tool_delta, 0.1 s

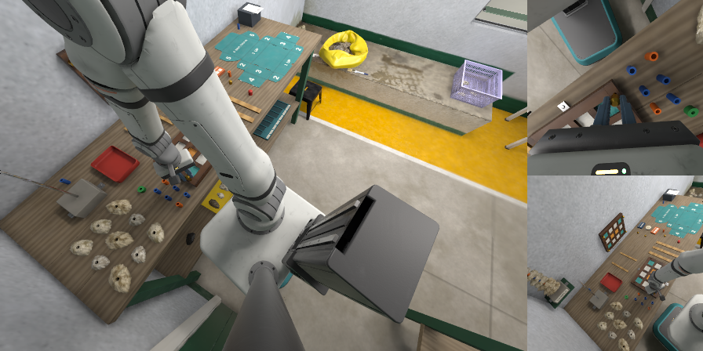R -289 604 271, 0 100 0, -86 0 -51, 17. Base. Camera 1486, 0 91 41, 100 0 0

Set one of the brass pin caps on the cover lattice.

R500500507500500500483 B500500500
